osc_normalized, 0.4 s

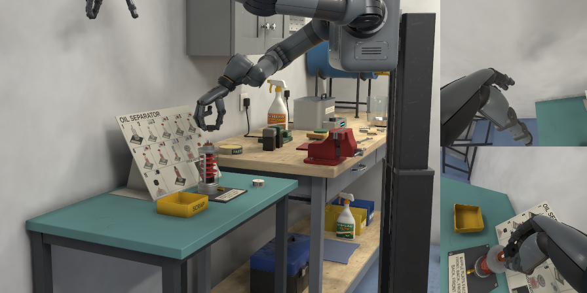R 538 -27 231, 0 0 -100, 95 32 0, 26, tips 16 24 124, 25 67 125, 6 66 125, -13 41 60. L 798 216 580, 0 2 -100, -100 -1 0, 96, tips 17 13 122, 29 -106 123, 6 -107 125, -18 -107 121. Base. Camera 445 1897 502, 3 -98 -17, -100 -3 0

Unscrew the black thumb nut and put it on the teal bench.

[-0.382, 0.223, -0.047, 0.002, 0.000, -0.008, 0.75, 0.000, 0.000, 0.000, 0.000, 0.000, 0.000, 0.000, 0.000, 0.000, 0.000, 0.003, -0.010, 0.000, 0.000, 0.000, 0.000, 0.000, 0.000, -1.00, 0.000, 0.000, 0.000, 0.000, 0.000, 0.000, 0.000, 0.000, 0.000, 0.000, 0.000, 0.000, 0.000, 0.000, 0.000]
